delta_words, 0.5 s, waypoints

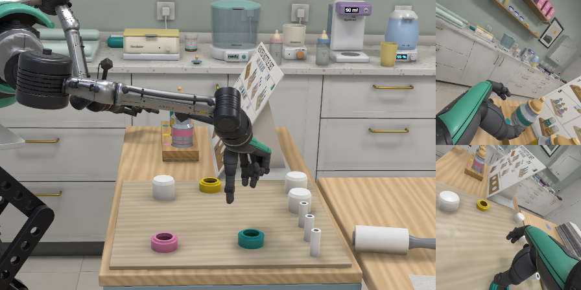R 57 545 1358, 1 100 1, 43 -1 90, 79, tips 15 -1 125, 24 94 126, 6 93 126, -10 40 66, -21 39 60. L -167 552 1987, 93 36 9, 10 1 -100, 66, tips 15 -6 124, 24 -87 126, 6 -87 125, -10 -40 66, -22 -39 60. Base. Camera 642, 1 32 95, 100 -2 0

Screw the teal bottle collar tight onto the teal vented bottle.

R right 21 down 36 near 68 cw 8 close 1t500501500i500500500m500499500r500500500l500500500 L right 0 open 1t500500500i500500500m500500500r500500500l500500500 B500500500
